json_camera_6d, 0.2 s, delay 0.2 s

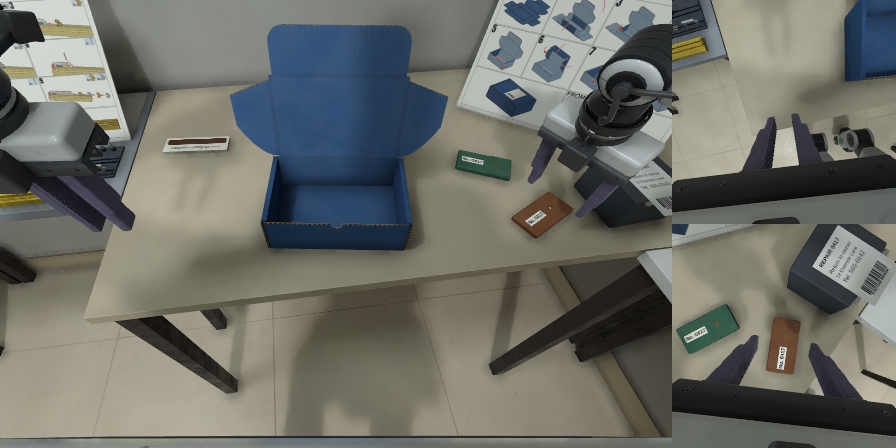R 386 -56 570, 25 42 87, 57 66 -48, 83. L -286 -6 416, 0 48 88, 100 -3 2, 26. Base. Head 0 54. Camera 1296, 0 -59 -81
{"right": {"position": [0.386, -0.056, 0.570], "rotation": [0.781, -0.620, 0.074, 0.572, 0.664, -0.481], "gripper": 0.083}, "left": {"position": [-0.286, -0.006, 0.416], "rotation": [-0.036, -0.878, 0.477, 0.999, -0.030, 0.020], "gripper": 0.026}, "base": [0.000, 0.000, 0.000], "head": [-0.001, 0.941]}

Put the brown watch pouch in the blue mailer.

{"right": {"position": [0.385, -0.030, 0.604], "rotation": [0.779, -0.623, 0.068, 0.572, 0.662, -0.485], "gripper": 0.083}, "left": {"position": [-0.286, -0.006, 0.417], "rotation": [-0.036, -0.878, 0.477, 0.999, -0.030, 0.020], "gripper": 0.026}, "base": [0.000, 0.000, 0.000], "head": [-0.002, 0.941]}
